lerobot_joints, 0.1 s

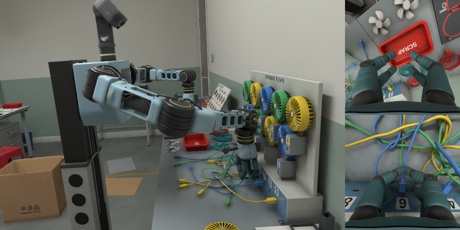R joints 67 30 -83 72 73 -76 -53, 547 -158 842, 4 4 -100, -9 99 4, 0, tips 19 -2 129, 19 8 130, -19 13 130, -19 -13 130. L joints 63 82 -67 125 84 -88 -76, 374 320 965, 1 0 -100, 48 88 0, 26, tips 18 21 131, 19 -21 131, -19 -21 131, -19 21 131. Torso joints 727. Base. Camera 305 -1063 1288, -2 98 -22, 100 0 -7
{"right_j1.pos": 67.5, "right_j2.pos": 30.3, "right_j3.pos": -83.1, "right_j4.pos": 72.5, "right_j5.pos": 73.2, "right_j6.pos": -76.5, "right_j7.pos": -52.9, "right_grip.pos": 0, "right_thumb_x.pos": 18.9, "right_thumb_y.pos": -1.7, "right_thumb_z.pos": 129.3, "right_index_x.pos": 18.6, "right_index_y.pos": 7.9, "right_index_z.pos": 130.4, "right_middle_x.pos": -18.6, "right_middle_y.pos": 12.9, "right_middle_z.pos": 130.2, "right_ring_x.pos": -18.6, "right_ring_y.pos": -13.0, "right_ring_z.pos": 130.0, "left_j1.pos": 62.6, "left_j2.pos": 81.9, "left_j3.pos": -67.4, "left_j4.pos": 125.2, "left_j5.pos": 84.1, "left_j6.pos": -88.5, "left_j7.pos": -76.2, "left_grip.pos": 23, "left_thumb_x.pos": 18.5, "left_thumb_y.pos": 21.0, "left_thumb_z.pos": 131.4, "left_index_x.pos": 18.6, "left_index_y.pos": -20.9, "left_index_z.pos": 131.1, "left_middle_x.pos": -18.6, "left_middle_y.pos": -20.7, "left_middle_z.pos": 131.2, "left_ring_x.pos": -18.6, "left_ring_y.pos": 20.9, "left_ring_z.pos": 131.0, "t1.pos": 727.3, "forward.pos": 0.0, "left.pos": 0.0, "turn_left.pos": 0.0}

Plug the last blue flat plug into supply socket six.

{"right_j1.pos": 67.7, "right_j2.pos": 29.3, "right_j3.pos": -82.9, "right_j4.pos": 70.3, "right_j5.pos": 73.1, "right_j6.pos": -76.0, "right_j7.pos": -53.9, "right_grip.pos": 0, "right_thumb_x.pos": 18.7, "right_thumb_y.pos": 28.4, "right_thumb_z.pos": 105.2, "right_index_x.pos": 18.6, "right_index_y.pos": -36.1, "right_index_z.pos": 90.3, "right_middle_x.pos": -18.6, "right_middle_y.pos": -31.4, "right_middle_z.pos": 93.3, "right_ring_x.pos": -18.6, "right_ring_y.pos": 30.8, "right_ring_z.pos": 93.3, "left_j1.pos": 62.7, "left_j2.pos": 81.5, "left_j3.pos": -67.4, "left_j4.pos": 124.8, "left_j5.pos": 84.0, "left_j6.pos": -88.6, "left_j7.pos": -76.3, "left_grip.pos": 23, "left_thumb_x.pos": 18.4, "left_thumb_y.pos": 20.8, "left_thumb_z.pos": 131.3, "left_index_x.pos": 18.6, "left_index_y.pos": -21.4, "left_index_z.pos": 131.4, "left_middle_x.pos": -18.6, "left_middle_y.pos": -20.6, "left_middle_z.pos": 131.2, "left_ring_x.pos": -18.6, "left_ring_y.pos": 20.9, "left_ring_z.pos": 131.0, "t1.pos": 727.2, "forward.pos": 0.0, "left.pos": 0.0, "turn_left.pos": 0.0}
